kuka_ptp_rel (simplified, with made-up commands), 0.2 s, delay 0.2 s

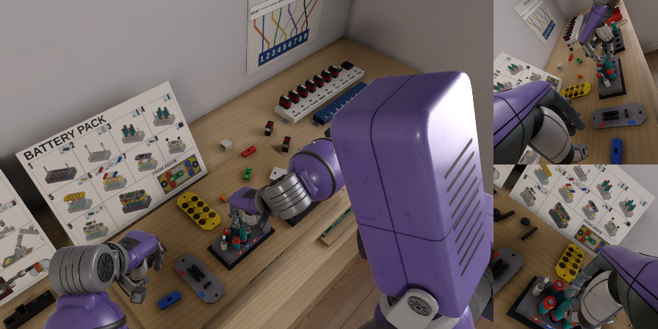R joints 110 32 -83 126 50 -97 88, 463 -34 124, -1 0 -100, 100 0 -1, 10, tips 15 33 125, 24 56 126, 6 59 125, -10 43 56. L joints 80 52 -27 108 89 -90 -20, 487 208 184, 0 0 -100, -46 89 0, 19, tips 15 -30 124, 24 -63 125, 6 -64 125, -10 -40 66. Torso joints 411. Base. Camera 108 333 889, 47 -49 -73, -70 -71 3

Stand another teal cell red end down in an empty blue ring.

R: PTP_REL {A1 -0.55, A2 0.08, A3 -0.38, A4 0.01, A5 -0.76, A6 0.30, A7 0.09}
R: GRIP(0.0)
L: GRIP(19.3)
